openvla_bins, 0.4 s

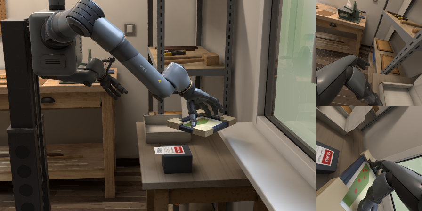R 164 58 1505, 34 94 7, 56 -26 78, 96, tips 18 -26 114, 30 117 115, 6 126 112, -20 126 108. L -179 -65 2107, 74 64 22, 32 -4 -95, 96, tips 17 13 122, 29 -106 123, 6 -107 125, -18 -107 121. Base. Camera 699, 0 -96 -27

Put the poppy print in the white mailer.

129 128 130 128 126 127 255 128 128 127 128 128 128 128 128 128 128 128 128 127 128 129 128 128 128 255 128 128 128 128 128 128 128 128 128 128 128 128 122 128 116
